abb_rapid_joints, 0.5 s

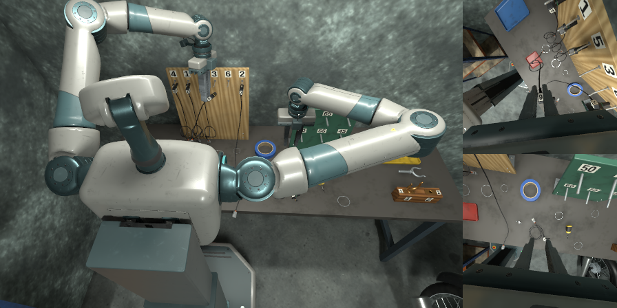R joints 121 76 -123 136 93 -83 57, 404 -388 306, 0 0 -100, 0 -100 0, 30. L joints 124 4 -117 88 138 -77 134, 525 -47 435, -21 3 -98, 91 -37 -21, 14. Torso joints 839. Base. Camera -282 -230 1131, 60 7 -80, 6 -100 -5
T_ROB_R: MoveAbsJ [120.8,76.2,-122.6,135.5,92.9,-83.1,57.1], vmax, fine, tool0;
T_ROB_R: g_MoveTo 30.2;
T_ROB_L: MoveAbsJ [123.9,4.3,-117.4,88.3,137.9,-76.9,134.1], vmax, fine, tool0;
T_ROB_L: g_MoveTo 14.1;
Set_torso [838.8];
Set_base [0.0,0.0,0.0];

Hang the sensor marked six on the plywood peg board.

T_ROB_L: MoveAbsJ [118.3,-0.8,-121.0,74.6,141.2,-73.3,146.5], vmax, fine, tool0;
T_ROB_L: g_MoveTo 0.2;
Set_base [0.0,0.1,0.0];
